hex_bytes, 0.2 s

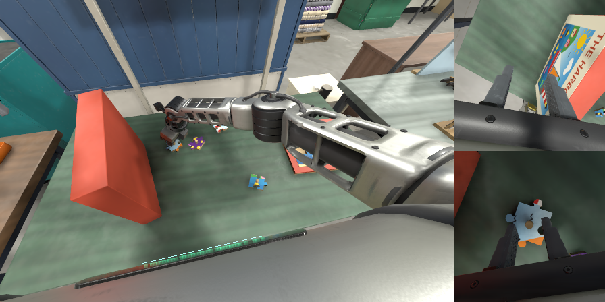R -224 500 392, -37 92 16, 41 0 91, 33. L -462 195 216, -1 100 0, 83 0 55, 44. Base. Head -11 56. Camera 542, 0 83 56, 100 0 0

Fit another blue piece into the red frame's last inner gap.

7EB7FC8937FA810804B25800800800800800800993800800800800800
